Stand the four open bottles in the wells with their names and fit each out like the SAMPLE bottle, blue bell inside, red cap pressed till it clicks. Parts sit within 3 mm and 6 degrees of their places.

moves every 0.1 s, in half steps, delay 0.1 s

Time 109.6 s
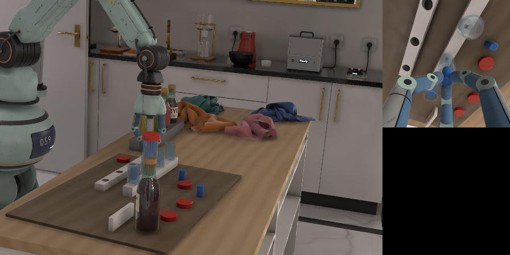C514 R479619654499600495591499459012t500487645i513508645m488507646e422498690

R500512500
R500514500
R500516500
R500514500
R500514500
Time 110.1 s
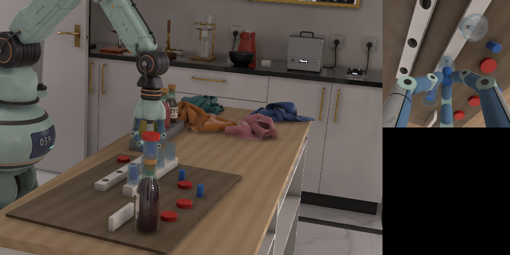C514 R479623654499600495591499459012t500487645i513508645m488507646e424500689

R500510500
R500508500
hold
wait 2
Rt500508496i489495494m510494494
R500500500500498500500t500499500i499500500m501500500
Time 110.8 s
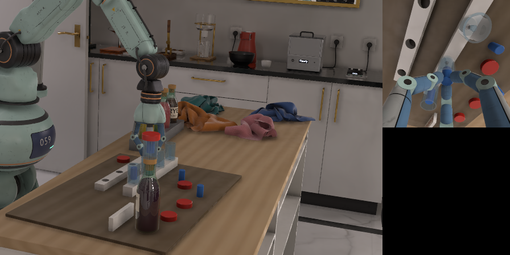C514 R479625654499600495591499459012t500487645i513508645m488507646e425501689

Rt500498500i502501500m498501500
R500498500500500500500t500496500i504502500m497502500
R502494500t500488500i510505500m491505499
R509488497500498500500t500475500i522512500m480511500
R523484488498494500500t500480501i517509501m482510501
